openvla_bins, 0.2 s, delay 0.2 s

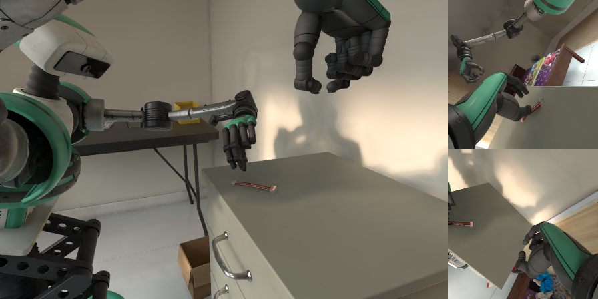R 126 -66 331, 1 95 30, 87 -15 47, 7, tips 17 31 106, 18 63 108, 7 43 74, -9 40 66, -21 39 60. L 36 33 616, 14 94 -31, 40 23 89, 25, tips 15 -26 125, 24 -66 126, 6 -66 125, -10 -40 66, -22 -39 59. Camera 263, -2 -95 -30

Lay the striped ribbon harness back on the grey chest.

128 128 128 128 128 128 20 128 128 128 128 128 128 128 128 128 128 128 128 128 128 128 126 101 129 128 128 128 65 128 128 128 128 128 128 128 128 128 128 128 128 128 128 128
